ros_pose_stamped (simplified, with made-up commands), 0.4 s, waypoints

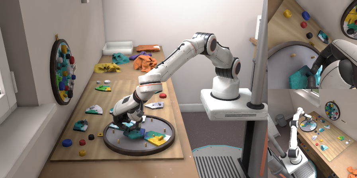R 602 454 53, -14 -28 -95, 95 -32 -4, 0, tips 25 51 154, 26 78 156, 9 61 97, -14 57 87, -29 54 77. Base. Camera 511 1525 679, 6 -93 -37, -100 -4 -4
pose: {position: {x: 0.6021, y: 0.4540, z: 0.0526}, orientation: {x: 0.801, y: 0.577, z: -0.141, w: 0.076}}
gripper: {position: 0.0000}
thumb: {thumb_x: 0.0249, thumb_y: 0.0511, thumb_z: 0.1544}
index: {index_x: 0.0265, index_y: 0.0783, index_z: 0.1561}
middle: {middle_x: 0.0090, middle_y: 0.0614, middle_z: 0.0972}
ring: {ring_x: -0.0137, ring_y: 0.0572, ring_z: 0.0866}
little: {little_x: -0.0290, little_y: 0.0538, little_z: 0.0774}
base: {forward: 0.0000, left: 0.0000, turn_left: 0.000}

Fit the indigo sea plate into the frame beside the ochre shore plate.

pose: {position: {x: 0.6021, y: 0.4542, z: 0.0413}, orientation: {x: 0.801, y: 0.577, z: -0.141, w: 0.076}}
thumb: {thumb_x: 0.0256, thumb_y: 0.0628, thumb_z: 0.1483}
index: {index_x: 0.0283, index_y: 0.0673, index_z: 0.1501}
middle: {middle_x: 0.0089, middle_y: 0.0615, middle_z: 0.0980}
ring: {ring_x: -0.0143, ring_y: 0.0571, ring_z: 0.0863}
little: {little_x: -0.0276, little_y: 0.0539, little_z: 0.0772}
base: {forward: -0.0002, left: 0.0000, turn_left: 0.000}
